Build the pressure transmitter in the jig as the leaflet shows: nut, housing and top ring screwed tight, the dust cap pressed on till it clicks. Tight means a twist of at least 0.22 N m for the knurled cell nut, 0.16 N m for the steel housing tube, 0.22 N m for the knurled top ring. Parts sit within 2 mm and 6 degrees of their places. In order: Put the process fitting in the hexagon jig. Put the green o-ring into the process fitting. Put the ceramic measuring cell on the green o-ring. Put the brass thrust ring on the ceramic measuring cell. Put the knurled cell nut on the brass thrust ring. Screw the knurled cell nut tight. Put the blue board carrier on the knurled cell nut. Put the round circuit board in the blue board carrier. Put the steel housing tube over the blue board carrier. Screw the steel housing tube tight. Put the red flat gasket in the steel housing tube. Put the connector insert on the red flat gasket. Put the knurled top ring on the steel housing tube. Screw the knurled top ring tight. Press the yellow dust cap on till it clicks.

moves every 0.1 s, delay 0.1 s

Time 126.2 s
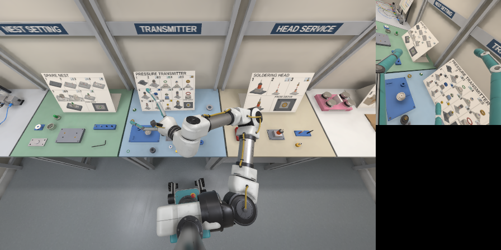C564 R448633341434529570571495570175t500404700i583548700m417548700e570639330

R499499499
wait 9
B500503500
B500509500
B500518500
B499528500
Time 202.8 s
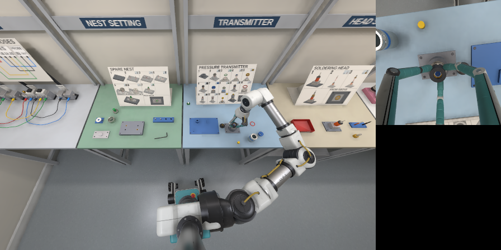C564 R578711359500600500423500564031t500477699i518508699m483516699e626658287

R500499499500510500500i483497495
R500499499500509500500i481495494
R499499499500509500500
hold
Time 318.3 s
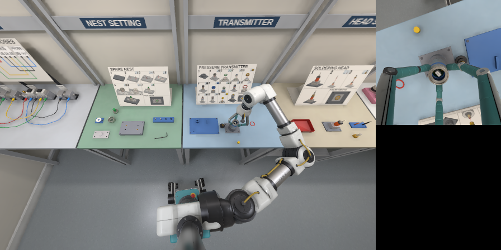C564 R578704359500600500433500574040t500474698i523513699m478516699e625657288

hold
hold
Rt500507499i490499498m507491498
Rt500500499i501500500m501501500
Rt500500499i502500500m500501500
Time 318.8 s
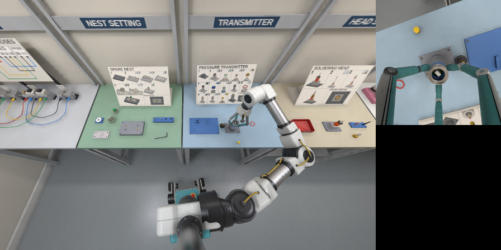C564 R578704359500600500433500574041t500473699i522514699m477515699e625657288

Rt500499500m499501500
Rt500499500i502501500m498501500
Rt500499500m498501500
hold
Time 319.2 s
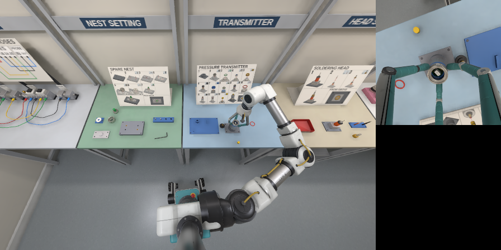C564 R578704359500600500434500575047t500470699i526515699m475517700e625657288

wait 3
R499494498t500500499
R499485498
R499477499
R499474499t500500501i501501500m499500500
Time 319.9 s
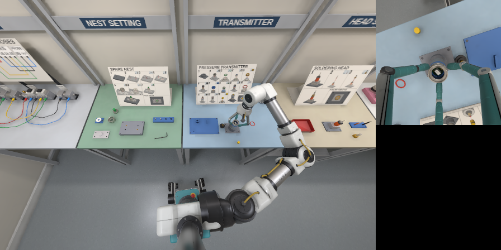C564 R578702359500600500434500575047t500470698i526515699m475517700e625657289

R499478499t500499501m498499500
R499485499i501501500
Rt500499500i501501500
hold
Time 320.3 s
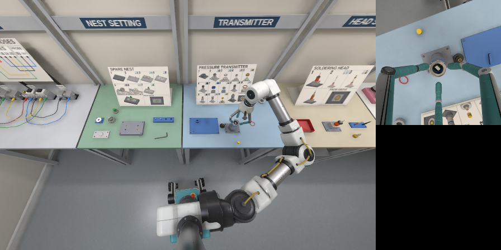C564 R578695359500600500434500575050t500469699i527516699m473516700e624655290

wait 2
Rt500496501i503502501m497501501
Rt500481504i517509504m483509504
Rt500458504i535520504m464520504
Rt500452500i541523500m455526499
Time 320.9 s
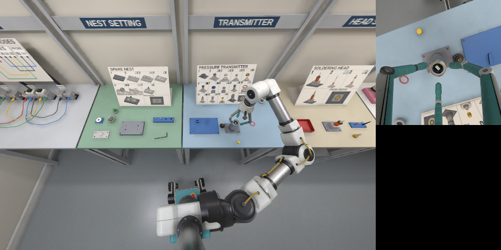C564 R578695359500600500434500575077t500455702i539522703m461522703e624655290

Rt500459496i537522495m463522495
Rt500477497i522513496
Rt500490498
Rm498501500
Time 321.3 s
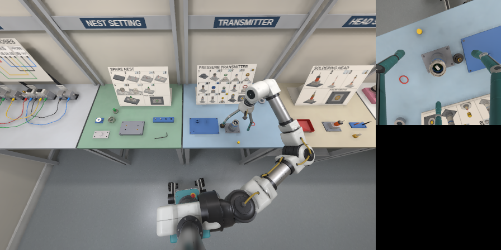C564 R578695359500600500434500575175t500405700i581547700m419547700e624655290

hold
R501497502501500499500t500506500i495497500m506496500
R505495508504500498500t500512500i490494500m511494500
R510492514507499497500t500512500i491494500m510494500
R514491517509498497500t500512500i491495500m509494500
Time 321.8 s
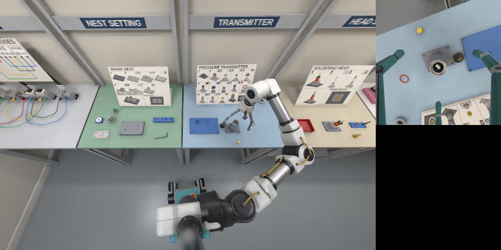C564 R579695361501600502434499575160t500413700i575544700m426543700e624654290

R518490517510498496500t500512500i491495500m510494500
R520491515511498495500t500512500i491495500m510494500
R522493514511498495500t500512500i491495500m510495500
R523495512510497494500t500512500i491495500m510494500
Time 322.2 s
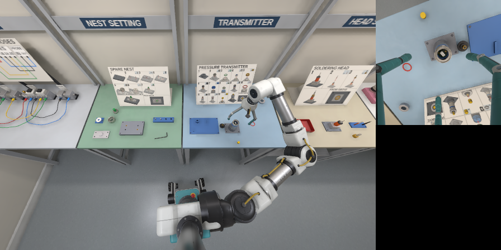C564 R585692367506599513432494573132t500429700i564537700m438536700e626653288

R524499511509497494500t500512500i491495500m510494500
R525503509508497494500t500512500i491495500m510494500
R525507507506497495500t500512500i491494500m510494500
R525510505505497495500t500512500i491494500m510494500
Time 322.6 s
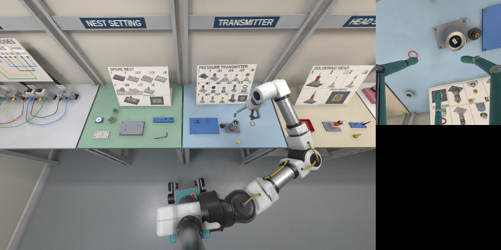C564 R594692372511597523429492570102t500445700i552530700m451528700e629653283

R522514503502497496500t500512496i490494500m510494500
R521517502500497497500t500512485i490495500m510494491
R519520501498497498500t500512474i490494493m511494481
R518522500496497498500t500511474i489494482m510494471
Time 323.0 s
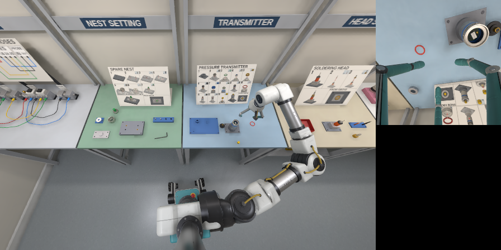C564 R602697373514596525426493567069t500463688i540523700m466520694e631654279

R517523499495497499500t500511485i490494473m509495478
R515524499493497500500t500511494i491495476m508495488
R514524499491498502500t500510499i492495486m508495497
R512525498490498503500t500511499i492495495m509495499
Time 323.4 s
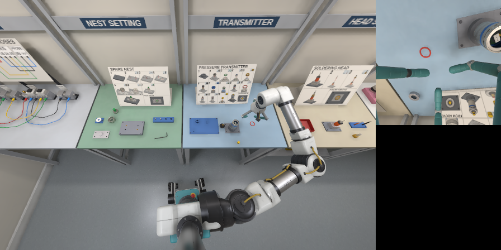C564 R608706373514597519424498565037t500478668i525514670m478512668e630655279

R511526498489498503500t500505500i491495499m509495500e495504509
R511526497489498504500t500504500i490495500m504498500
R510526497489498504500i496498500m503498500
R509527497489498504500i496498500m502499500
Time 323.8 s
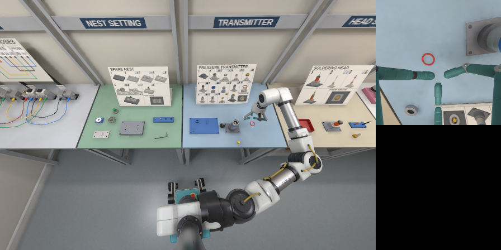C564 R611715372509599507422503563017t500486667i513508667m487507667e629657283

R508526497491498503500t500502499i498499499m504498499
R507524497493499503500t500500501i498499500m501500500
R505518497
R503510497t500499501
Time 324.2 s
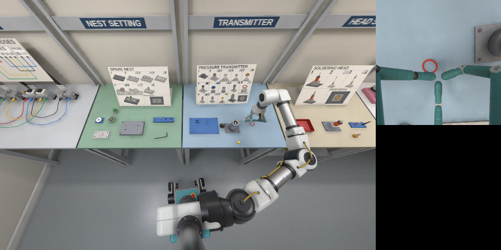C564 R614723371506600498421506561012t500488667i511507667m490506667e627659285

hold
hold
hold
R499507499
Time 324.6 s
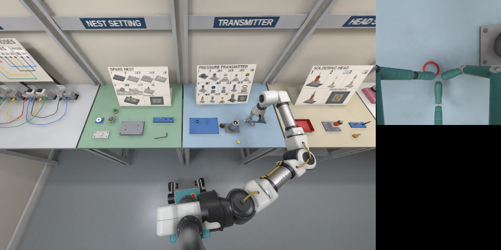C564 R614726371505600496421506561013t500487668i511507667m489506667e627660285

R500514500
R500518500
R500516500
R499510499
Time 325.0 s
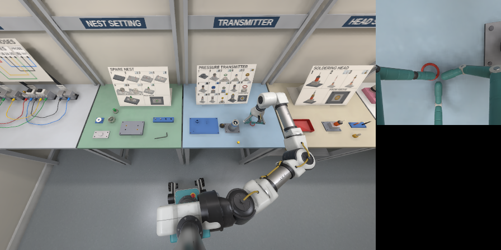C564 R615731371505600496421506561013t500487668i511507667m489506667e627661285

hold
R499503499
hold
Rm499500501
hold
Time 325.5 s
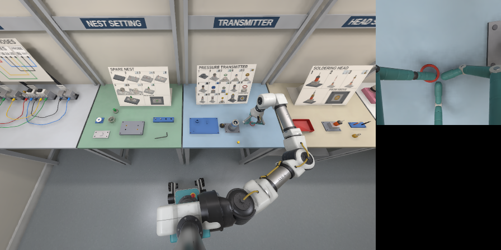C564 R615732371505600497421506561012t500487667i511506667m489506667e627662285

Rt500504501i496498501m504498501
hold
Rt500504501i496498501m504498501
Rt500504501i496498501m504498501
Rt500504501i500500501m504498501
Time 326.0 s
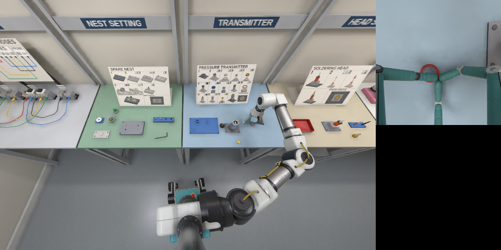C564 R615732371505600497421506561003t500492667i507504667m493504667e627662286

Rt500500499i498499499m502499499
Rt500502498i496497497m504497497
Rt500502498m504497497
R499496498t500503499
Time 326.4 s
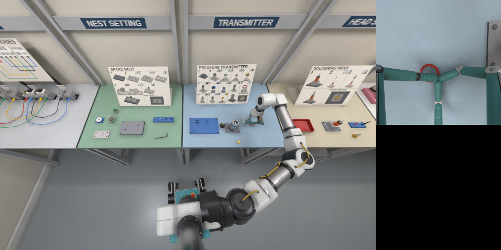C564 R615732371505600497421506561002t500492666i506504666m494504667e627662285

R499486498500499500500
R493470497500498500500
R484453495501497501500
R470444492501496502500
